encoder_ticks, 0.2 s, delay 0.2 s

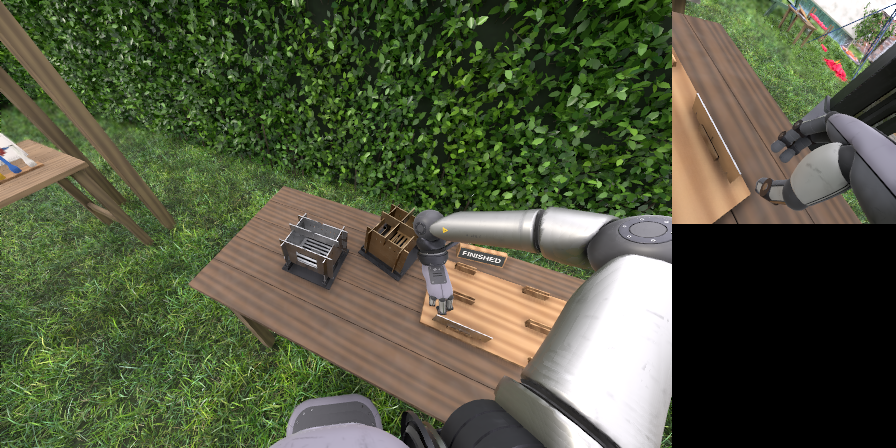R joints 126 51 26 105 123 90 42, 336 -290 949, -5 -22 -97, -99 12 3, 28, tips 12 19 105, 20 60 105, 5 59 105, -8 34 55. Torso joints 826. Base. Camera 129 -9 1496, 66 -6 -75, -9 -100 0
3480,2631,2346,3246,3447,3071,2524,28,12,19,105,20,60,105,5,59,105,-8,34,55,826,0,0,2048

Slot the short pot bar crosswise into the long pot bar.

3445,2759,2276,3146,3501,3050,2552,28,12,19,105,20,60,105,5,59,105,-8,34,55,826,0,0,2048
